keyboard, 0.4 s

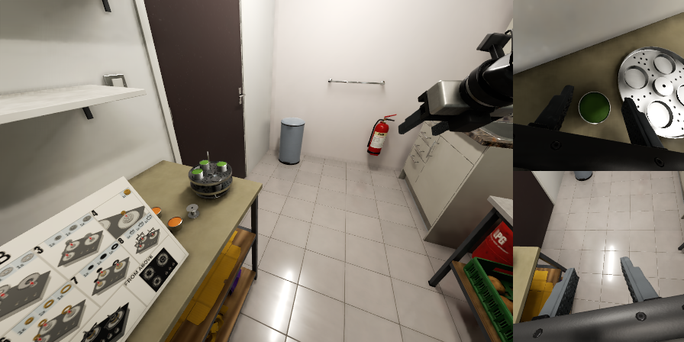R 352 136 393, 8 71 70, 99 0 -12, 57. L -742 471 223, -33 71 62, 88 0 47, 64. Base. Camera 542, 0 53 85, 100 0 0

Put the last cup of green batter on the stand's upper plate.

L> a1 f1
